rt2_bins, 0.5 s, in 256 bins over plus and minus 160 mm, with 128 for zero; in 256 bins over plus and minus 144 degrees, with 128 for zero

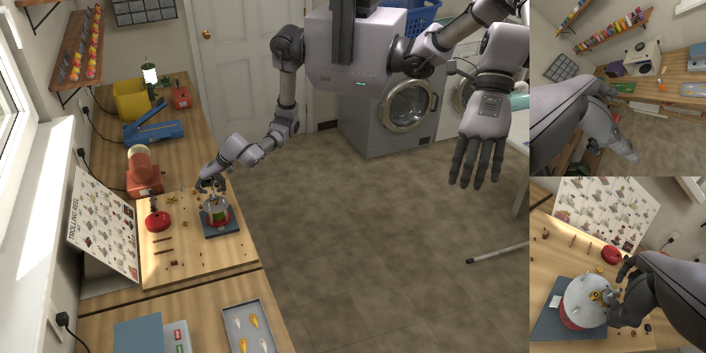R 373 -392 147, 1 -1 -100, 42 -91 1, 19, tips 15 23 109, 23 70 110, 5 43 73, -11 40 65, -27 38 59. L 592 425 635, 0 0 -100, -100 0 0, 96, tips 15 12 123, 26 -105 124, 5 -106 125, -16 -106 122, -40 -102 103. Base. Camera 1357 447 1127, -69 -42 -59, -48 88 -7

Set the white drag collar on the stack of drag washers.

0 104 65 131 128 128 126 204 128 128 128 128 128 128 128 128 128 128 128 128 128 128 128 128 128 128 128 128 128 0 128 128 128 128 128 128 128 128 128 128 128 128 128 128 128 128 128 128
